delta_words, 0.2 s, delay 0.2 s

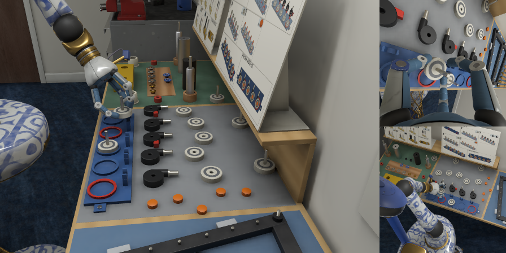R -169 395 812, 58 76 -28, -4 -32 -95, 41, tips 0 -33 147, 16 9 142, -29 19 146. Base. Camera 479, 1 49 87, 100 -1 0

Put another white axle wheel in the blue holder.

R left 35 down 11 near 20 tipnear 1 cw 11 close 11t500507498i504502502m504490498 B500500500
